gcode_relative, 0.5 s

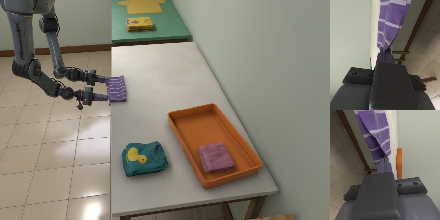R 271 -119 22, 97 0 -26, 26 0 97, 2. L 276 102 9, 96 0 -26, -26 0 -96, 6. Base. Camera 415 -1387 933, 12 77 -63, 99 -16 0

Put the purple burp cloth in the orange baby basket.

T1 G91 G1 X-3.1 Y-0.1 Z0.1 A0.0 B0.0 C0.0 S0.5
T2 G91 G1 X0.0 Y0.0 Z0.0 A0.0 B0.0 C0.0 S4.7
